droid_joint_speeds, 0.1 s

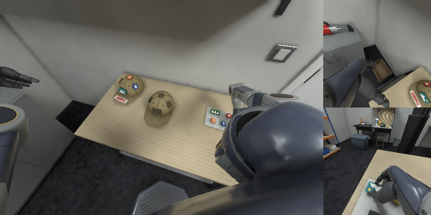R joints 75 69 -116 33 80 -102 -156, 179 -631 34, -41 -36 -84, -67 75 1, 9, tips 15 30 125, 16 64 125, 6 44 72, -10 40 63, -22 39 57. L joints 5 88 55 21 -33 -75 26, 759 268 315, 7 -64 -77, -79 -51 35, 96, tips 15 12 123, 21 -106 124, 4 -106 125, -13 -107 122, -28 -104 102. Torso joints 644. Base. Head -28 53. Camera 100 -36 697, 53 -28 -80, -47 -88 0

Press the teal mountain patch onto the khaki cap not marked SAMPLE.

[0.01, 0.03, 0.01, 0.05, 0.00, -0.03, 0.02, 1.00, 0.000, 0.000, 0.000, 0.000, 0.000, 0.000, 0.000, 0.001, -0.009, 0.000, 0.000, 0.000, 0.000, 0.000, 0.000, 0.00, 0.00, 0.00, 0.00, 0.00, 0.00, 0.00, 0.00, 0.000, 0.000, 0.000, 0.000, 0.000, 0.000, 0.000, 0.000, 0.000, 0.000, 0.000, 0.000, 0.000, 0.000, 0.000, 0.000, 0.000, 0.000, 0.00, 0.00, 0.00]
